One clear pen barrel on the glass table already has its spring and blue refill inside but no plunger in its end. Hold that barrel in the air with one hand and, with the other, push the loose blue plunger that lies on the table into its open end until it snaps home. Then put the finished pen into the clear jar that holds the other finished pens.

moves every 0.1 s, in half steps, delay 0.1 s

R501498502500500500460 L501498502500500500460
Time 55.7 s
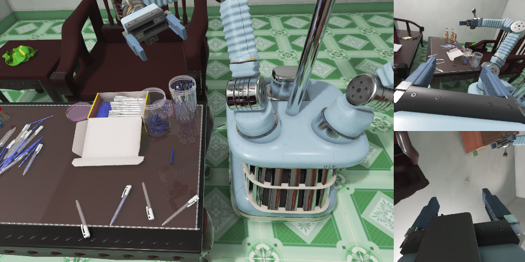C547 R480571379552507415584482550094e521567464 L592585329407507535535503594094e666563384

R497506497502502501460 L491502502496500501460
R489520488508504502468 L475510501490502499460
R480538477513508504500 L453520503480504498460
R470554466519514508500 L436530504471504498500
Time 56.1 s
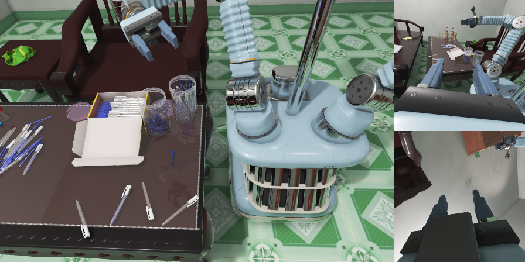C547 R478574377551511414586481548052e520566463 L589587329407509535536508593054e666564383

R462568458524518509500 L420538504465504498500
R458576452528518510500 L409544505461504497500
R454580449529520508500 L403546505457504498500
R453580449529520508500 L403548503457504498500
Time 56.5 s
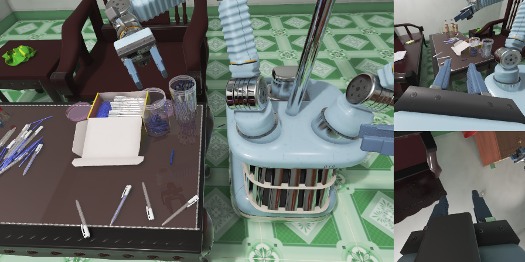C547 R470589368539529413592479534052e519563456 L571596329408519535540531587036e662564378

R452580450530520511500 L403548503457504498500
R451580452530520511500 L403546503457504496500
R453580453530520511500 L403546503457504496500
R453578453528520510500 L404546501457504498500
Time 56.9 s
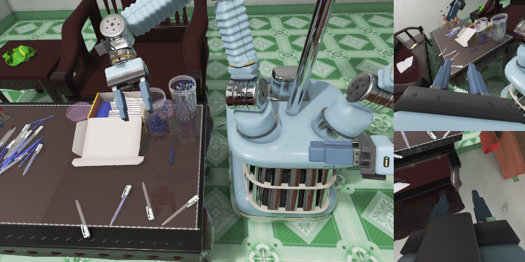C547 R460607357524549417597480516052e515559444 L551606330410531531544554572036e654566372

R455580454528520510500 L404546501457504498500
R455582454530522511500 L404546501457504498500
R457582456530522511500 L404544501457504498500
R458580459528520510500 L404544501459504498500
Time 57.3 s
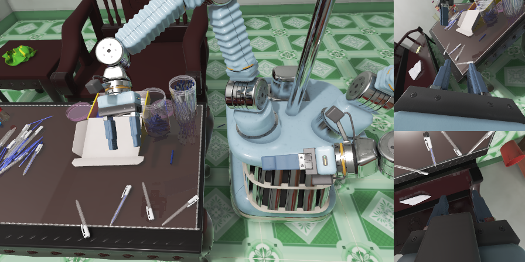C547 R450625347509567427599485499052e509558432 L530617330412541523547572550036e644569365

R461584462528520510500 L402544500457504498500
R465586463528520510500 L402544499457504498500
R470580468526520510500 L410540501461504497500
R476570476524518509500 L423536500465502498500
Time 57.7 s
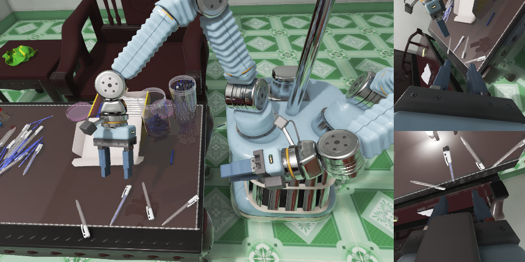C547 R442643339495581442598494483052e502560419 L509627330413548514550583525036e629573360

R486554485517512507500 L442526500473502500500
R495538490507506504500 L459516498481502501500
R499520496 L477506500490500499500
L492500500
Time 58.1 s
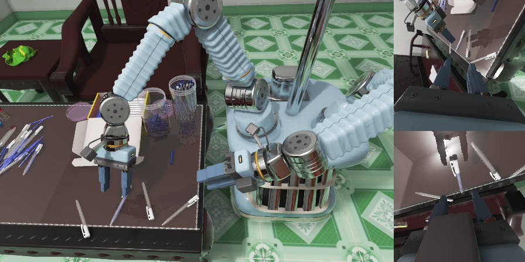C547 R439655336488586451597500475052e498562410 L498632330414550507551586509036e618577358

hold
L502498501
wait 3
R502494501 L504494501
R502492501
